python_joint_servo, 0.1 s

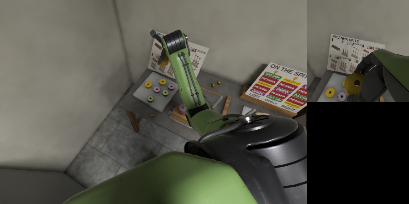R joints 25 18 111 -102 66, 574 -281 411, 29 27 -92, 50 -86 -10, 49, tips 15 14 124, 24 78 126, 6 79 125, -10 42 56. Torso joints 875. Base. Camera 111 -27 893, 46 -20 -87, -40 -92 0
arm.servo_j([0.431, 0.309, 1.934, -1.785, 1.153])
arm.gripper.move(0.049)
arm.move_thumb(0.015, 0.014, 0.124)
arm.move_index(0.024, 0.078, 0.126)
arm.move_middle(0.006, 0.079, 0.125)
arm.move_ring(-0.010, 0.042, 0.056)
torso.move(0.875)
base.move(0.000, 0.000, 0.000)

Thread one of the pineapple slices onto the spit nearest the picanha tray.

arm.servo_j([0.455, 0.316, 1.984, -1.845, 1.167])
arm.gripper.move(0.034)
arm.move_thumb(0.015, 0.023, 0.123)
arm.move_index(0.024, 0.075, 0.125)
arm.move_middle(0.006, 0.074, 0.124)
arm.move_ring(-0.010, 0.043, 0.056)
